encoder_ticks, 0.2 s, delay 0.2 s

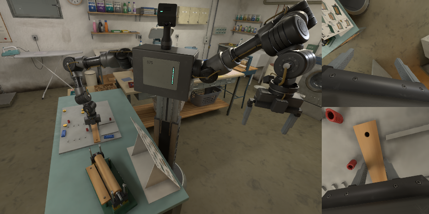R joints 56 78 -125 111 -24 -26 62, 205 -503 846, 0 0 -100, -72 69 0, 43. L joints -16 136 18 105 -72 40 126, 427 485 1357, 0 0 -100, 0 100 0, 110. Torso joints 916. Base. Camera 946 292 1668, -81 -28 -52, -35 94 5
2687,2934,624,3307,1775,1754,2757,43,1861,3594,2251,3242,1233,2508,3482,110,916,0,0,2048

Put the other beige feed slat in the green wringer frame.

2713,2964,638,3346,1731,1743,2765,30,1862,3593,2250,3243,1233,2508,3481,110,916,0,0,2048
